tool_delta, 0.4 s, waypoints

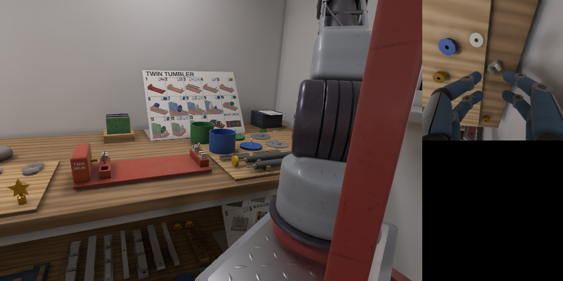R 454 228 992, 7 99 -13, 86 1 52, 34, tips 18 -25 147, 18 25 147, -18 24 146, -18 -25 146. Base. Camera 290, 1 28 96, 100 -3 0

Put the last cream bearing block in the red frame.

R499504505499500500502t500498500i500502500m500503500r500498500 B500500500
